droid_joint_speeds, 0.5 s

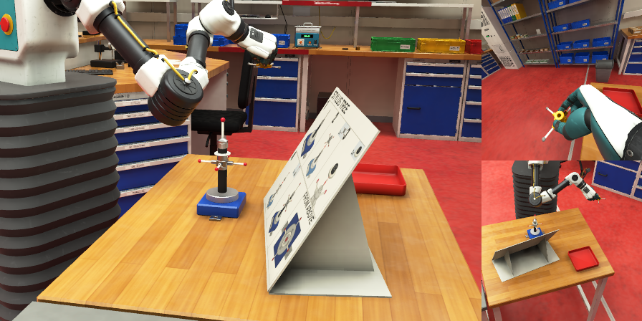R joints 2 47 133 15 -79 104, 480 -356 281, 63 36 -68, 50 -87 0, 7, tips 15 32 124, 16 62 125, 7 45 62, -10 43 56, -22 42 51. Torso joints 408. Base. Camera -819 -1265 437, 77 58 -28, 61 -79 2

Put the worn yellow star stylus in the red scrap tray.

[-0.30, 0.32, -0.15, -0.14, 0.24, 0.51, 1.00, 0.000, 0.000, 0.000, 0.000, 0.000, 0.000, 0.000, 0.000, 0.000, 0.000, 0.000, 0.000, 0.000, 0.000, 0.000, 0.000, 0.000, 0.000, 0.000]
